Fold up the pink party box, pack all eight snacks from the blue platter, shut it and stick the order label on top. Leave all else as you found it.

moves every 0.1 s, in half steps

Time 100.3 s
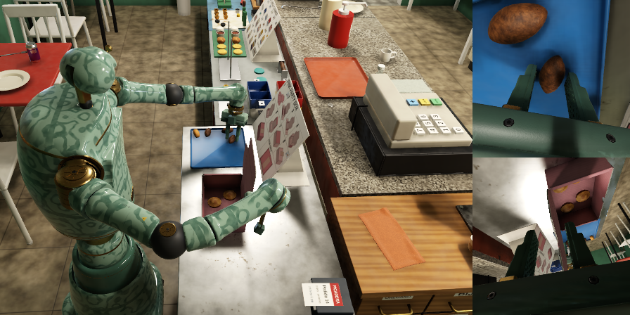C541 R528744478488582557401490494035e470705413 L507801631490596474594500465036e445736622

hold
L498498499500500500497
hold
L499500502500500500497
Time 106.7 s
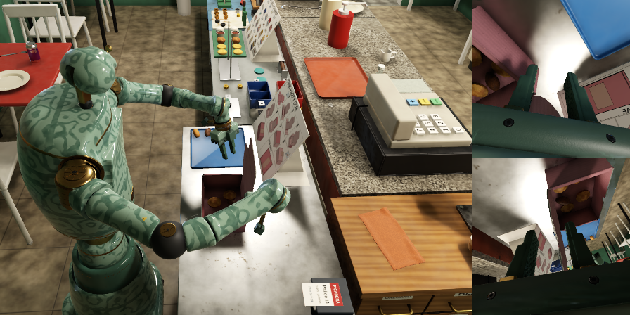C541 R528744478488582557401490494035e470705413 L505777579517598488571496571035e439740625

L467504600509538504500e451486552
L465504601509540504500
L463504600509540504500
L463504600511542505500
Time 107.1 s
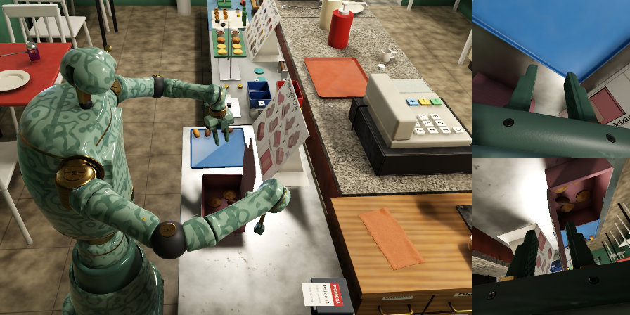C541 R528744479488582557401490494035e470705413 L496778600511599490589495546035e428736636

L463504600511542505500
L462506602509542504500
L463504600509540504500
L463504600512540503500
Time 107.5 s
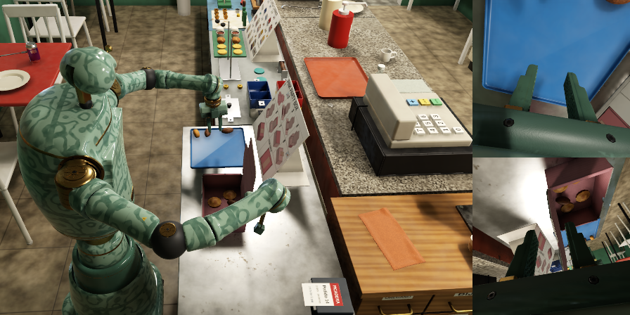C541 R528744479488582557401490494035e470705413 L489779619505600493598496520035e417731643

L462504602512542503506e456484521
L463504600509542504500
L466504594509538504497
L478502558505524503500
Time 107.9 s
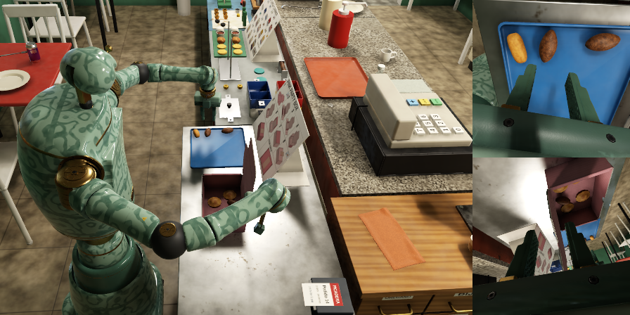C541 R528744479488582557401490494035e470705413 L480780643500600499599500487038e409727648

hold
hold
hold
hold
hold
